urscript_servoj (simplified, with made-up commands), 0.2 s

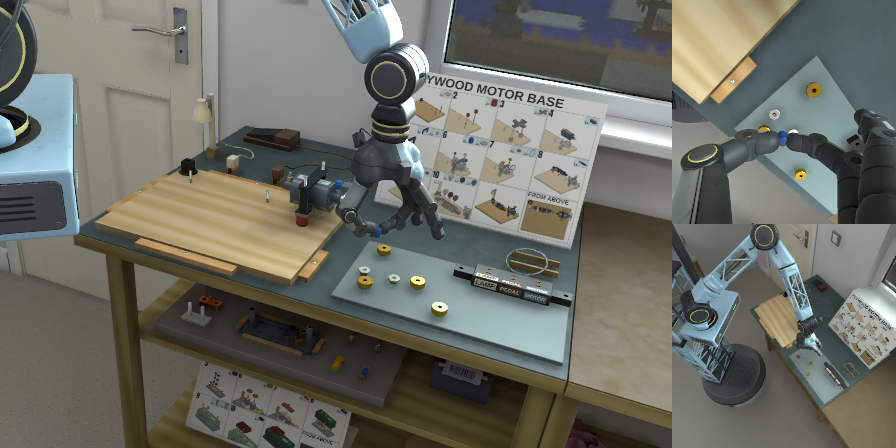R joints -43 53 -43 115 -118 -38 132, 639 90 83, 1 0 -100, 100 9 1, 6, tips 0 -17 157, 30 98 175, 0 12 159, -30 104 172. Torso joints 599. Base. Camera 206 -774 615, 33 81 -48, 94 -33 8
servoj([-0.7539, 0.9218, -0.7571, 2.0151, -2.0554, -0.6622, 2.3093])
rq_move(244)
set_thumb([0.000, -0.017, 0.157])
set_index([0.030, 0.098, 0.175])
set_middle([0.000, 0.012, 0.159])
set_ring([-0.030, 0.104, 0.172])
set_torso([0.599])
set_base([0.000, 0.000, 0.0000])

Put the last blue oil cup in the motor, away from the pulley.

servoj([-0.8476, 0.8876, -0.7652, 2.0294, -2.1065, -0.6739, 2.2907])
rq_move(255)
set_thumb([0.000, -0.001, 0.147])
set_index([0.030, 0.095, 0.176])
set_middle([0.000, -0.015, 0.141])
set_ring([-0.030, 0.098, 0.175])
